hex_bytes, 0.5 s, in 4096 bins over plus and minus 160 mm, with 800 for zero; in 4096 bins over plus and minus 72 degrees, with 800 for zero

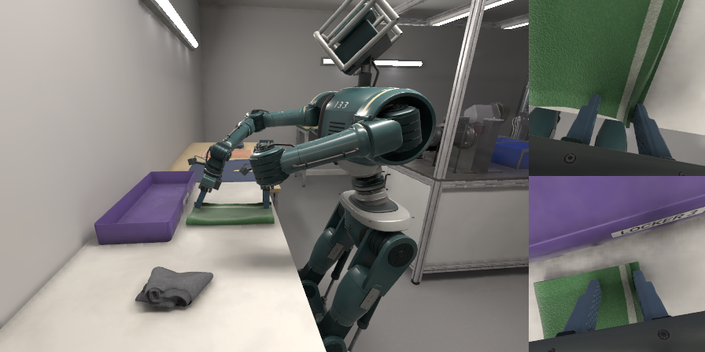R -239 384 892, -42 91 -2, -7 0 100, 40. L 11 387 902, 1 100 0, -8 0 100, 40. Base. Camera 1276, 0 30 95, 100 -1 0

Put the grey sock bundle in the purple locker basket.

88B93D61D80C7EE7E6A3599B4F75B57FE8457F2115800800800
